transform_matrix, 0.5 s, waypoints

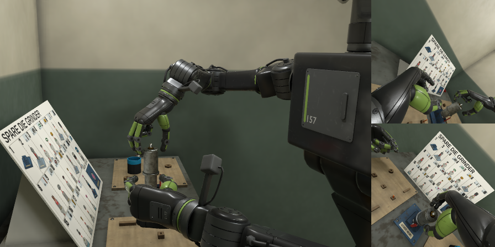R 434 -266 155, -1 0 -100, 99 13 -1, 51, tips 15 14 124, 24 79 125, 6 80 125, -10 40 66, -21 39 59. L 498 -26 162, -18 -98 0, -98 18 0, 25, tips 15 -19 124, 15 -74 125, 7 -43 74, -10 -40 66, -21 -39 59. Base. Camera 651 616 415, -33 -92 -20, -94 33 2
right matrix: -0.128 0.992 -0.014 0.434 0.992 0.128 0.002 -0.266 0.004 -0.014 -1.000 0.155; gripper: 0.051; thumb: 0.015 0.014 0.124; index: 0.024 0.079 0.125; middle: 0.006 0.080 0.125; ring: -0.010 0.040 0.066; little: -0.021 0.039 0.059
left matrix: 0.002 -0.983 -0.184 0.498 0.002 0.184 -0.983 -0.026 1.000 0.001 0.002 0.162; gripper: 0.025; thumb: 0.015 -0.019 0.124; index: 0.015 -0.074 0.125; middle: 0.007 -0.043 0.074; ring: -0.010 -0.040 0.066; little: -0.021 -0.039 0.059
base: 0.000 0.000 0.000

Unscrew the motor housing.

right matrix: 0.409 0.912 -0.008 0.435 0.912 -0.409 0.000 -0.265 -0.003 -0.007 -1.000 0.156
left matrix: 0.002 -0.983 -0.184 0.499 0.002 0.184 -0.983 -0.025 1.000 0.002 0.003 0.162; gripper: 0.024; index: 0.015 -0.075 0.126
